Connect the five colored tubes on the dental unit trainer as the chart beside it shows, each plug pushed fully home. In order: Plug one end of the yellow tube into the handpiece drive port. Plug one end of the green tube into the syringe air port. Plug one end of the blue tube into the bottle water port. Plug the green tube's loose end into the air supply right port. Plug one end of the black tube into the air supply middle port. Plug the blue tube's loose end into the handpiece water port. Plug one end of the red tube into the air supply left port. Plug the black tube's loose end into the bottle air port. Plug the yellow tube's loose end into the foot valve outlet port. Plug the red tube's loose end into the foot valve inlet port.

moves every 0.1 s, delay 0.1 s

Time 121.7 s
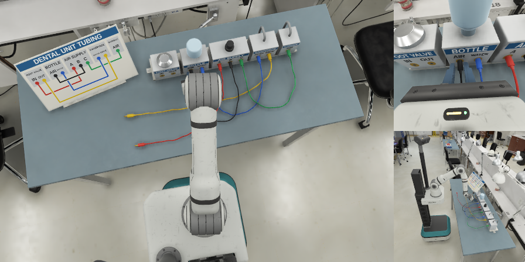C577 R488824386482562576597500523021e499698320

R474488473500486500500
R472494477500482500500
R472498481500480500500
R473500482500480500500
R472500482499480501500
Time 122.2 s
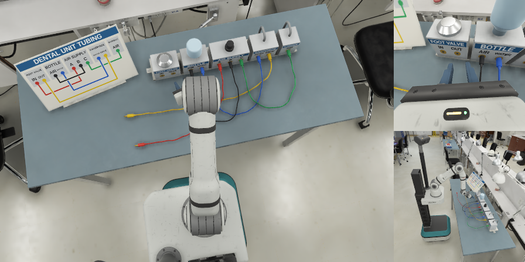C577 R474821375461562568586499551030e498694317

R472500483499480501500
R472500483500480500500
R472501483500480500500
R472501483500479501500
R472501483500479501500
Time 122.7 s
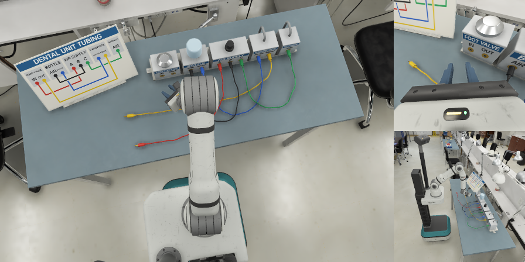C577 R460821366439562550563500578030e497694318

R472502482500480500500
R472502483500480500500
R473502483500480500500
R474503483500480500500
R474503482500480500500
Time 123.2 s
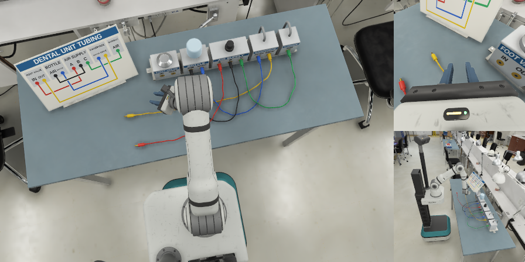C577 R446822357426562526532499595030e492697319

R474503482499480501500
R474504483499480501500
R474505483500480500500
R472506482500481500500
R472507482500484500500
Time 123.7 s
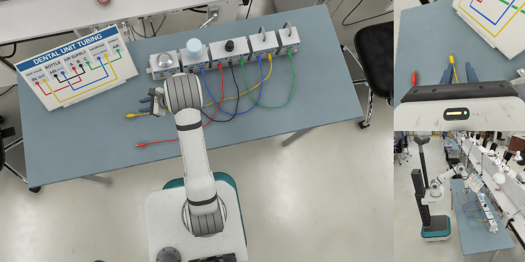C577 R432825348422562498498500600030e484701321

R477507485500489500500
R483507489
R491504494500498500500
hold
hold
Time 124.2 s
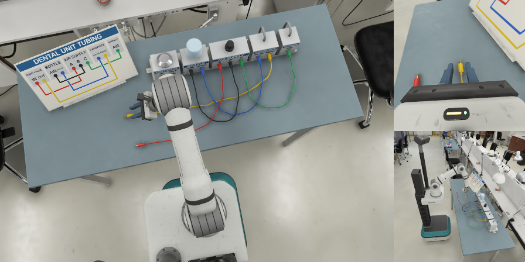C577 R425828344423563490487500599030e478704321

hold
hold
R497507500
R494514501
R493520501
R495520500500500500492
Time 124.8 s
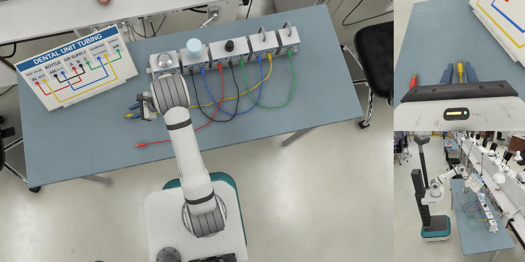C577 R423832344423562490487500599030e476708323

R497517499
R498512500
R499507500
hold
hold
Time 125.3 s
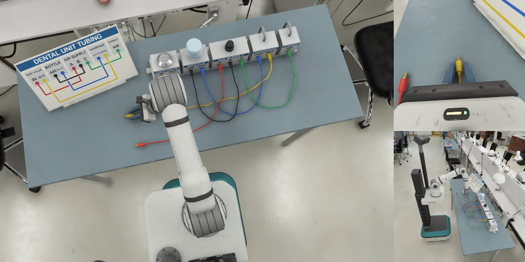C577 R422838344422562490487500599022e475713325

R500499499500500500478
hold
hold
hold
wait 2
R501493501
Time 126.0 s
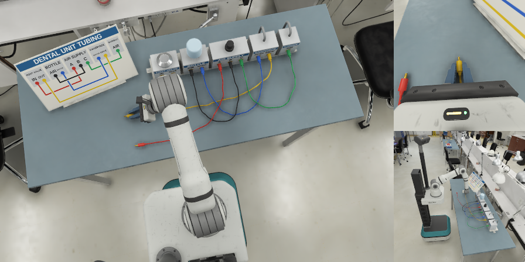C577 R422838344423562490487500599014e475713325

R503485502500501500500
R508476504500506500500
R513472507500511500500
R517475511500516500500
R519482512500518500500
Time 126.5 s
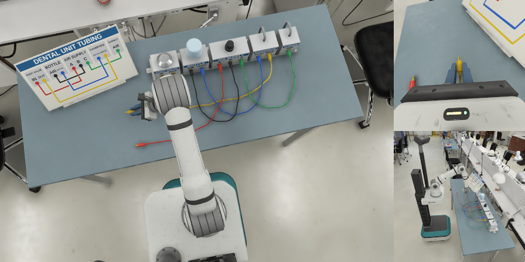C577 R427827347422562501501500600014e479702320

R520488513500519500500
R521491513500520500500
R522493513500520500500
R523494513500520500500
R523495513500520500500
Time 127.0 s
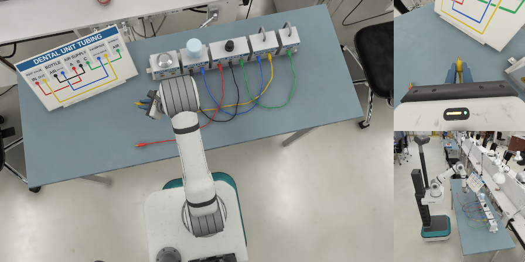C577 R438822353427562527535500594014e485696317

R524496514500520500500
R524497514500519500500
R525499514500519500500
R524499513500520499500
R524500513500520499500
